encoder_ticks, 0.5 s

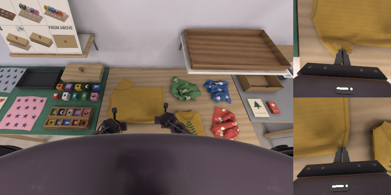R joints -12 26 -42 104 4 -67 45, 338 -102 844, 27 0 -96, -1 -100 0, 3. L joints -30 29 -26 117 2 -64 36, 296 167 872, 27 0 -96, 0 -100 0, 3. Torso joints 911. Base. Head 0 62. Camera 117 1 1603, 47 0 -88, 0 -100 0
1914,2338,1570,3232,2090,1282,2559,3,1704,2374,1754,3380,2068,1314,2458,3,911,0,0,2048,2050,2753

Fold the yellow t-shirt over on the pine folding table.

1922,2174,1759,3193,1925,1143,2486,0,1811,2130,1936,3334,1858,1090,2371,0,911,0,0,2048,2050,2754
